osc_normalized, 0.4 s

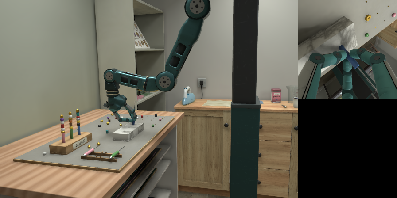R 415 -32 81, -49 -42 -77, -61 -46 64, 9, tips 0 -10 151, 12 7 152, -12 7 152. Base. Camera -109 1277 405, 31 -94 -16, -95 -31 -3

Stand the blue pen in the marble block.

[0.022, 0.001, -0.011, 0.002, 0.100, 0.001, 1.00, 0.000, 0.000, 0.000, 0.006, -0.006, 0.003, 0.006, 0.006, 0.000, 0.000, 0.000, 0.000]
